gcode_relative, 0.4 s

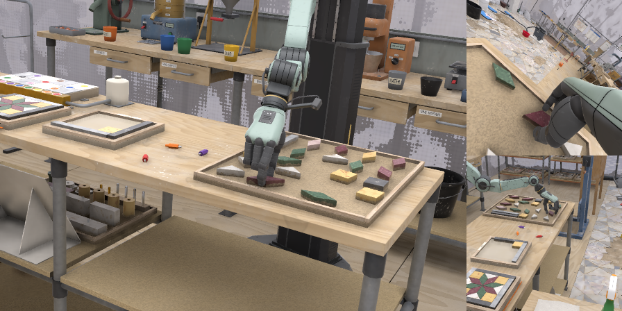R 722 416 36, 3 1 -100, 93 37 3, 25, tips 19 25 148, 20 86 150, 8 52 90, -13 48 80. Base. Camera 1836 1289 535, -71 -63 -31, -68 73 8

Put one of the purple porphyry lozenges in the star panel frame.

G91 G1 X-0.5 Y0.1 Z-2.0 A0.0 B0.0 C0.0 S19.8
M100 (thumb) 0.0 5.2 0.0
M100 (index) 0.3 -4.3 0.0
